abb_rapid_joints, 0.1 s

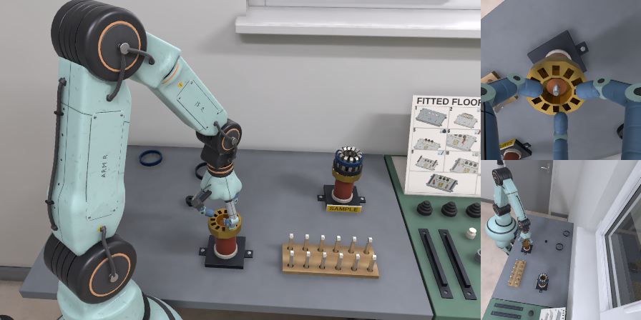R joints 37 9 134 5 33 -72, 263 -201 998, 0 0 -100, 86 50 0, 42, tips 0 -31 133, 24 14 132, -24 14 132. Torso joints 314. Base. Camera -472 -295 1755, 78 5 -62, 6 -100 -1
MoveAbsJ [37.2,9.0,134.3,5.4,33.0,-71.9], vmax, fine, tool0;
g_MoveTo 41.9;
Set_thumb [0.0,-31.3,132.7];
Set_index [23.8,13.8,132.3];
Set_middle [-24.4,14.0,132.3];
Set_torso [313.8];
Set_base [0.0,0.0,0.0];

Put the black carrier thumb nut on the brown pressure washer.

MoveAbsJ [33.1,9.1,132.2,4.7,34.9,-74.3], vmax, fine, tool0;
g_MoveTo 35.9;
Set_thumb [0.0,-29.9,131.7];
Set_index [22.0,12.2,130.8];
Set_middle [-21.8,12.9,131.7];
Set_base [-0.1,0.0,0.0];
